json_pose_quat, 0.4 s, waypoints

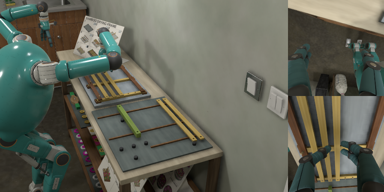R 509 -39 98, 4 -2 -100, 99 -16 5, 24, tips 0 -21 145, 12 20 147, -12 20 146. L 291 405 190, 0 0 -100, 0 -100 0, 126, tips 0 75 145, 12 -74 147, -12 -74 147. Base. Camera -346 -1746 958, 48 73 -48, 84 -55 0
{"right": {"position": [0.509, -0.039, 0.098], "rotation": [0.023, 0.762, 0.647, 0.009], "gripper": 0.024, "thumb": [0.000, -0.021, 0.145], "index": [0.012, 0.020, 0.147], "middle": [-0.012, 0.020, 0.146]}, "left": {"position": [0.291, 0.405, 0.190], "rotation": [0.001, -1.000, 0.000, 0.001], "gripper": 0.126, "thumb": [0.000, 0.075, 0.145], "index": [0.012, -0.074, 0.147], "middle": [-0.012, -0.074, 0.147]}, "base": [0.000, 0.000, 0.000]}

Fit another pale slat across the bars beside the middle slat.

{"right": {"position": [0.508, -0.040, 0.098], "rotation": [0.022, 0.763, 0.646, 0.010]}, "left": {"position": [0.291, 0.404, 0.191], "rotation": [0.000, -1.000, 0.000, 0.000]}, "base": [-0.016, -0.053, 0.131]}
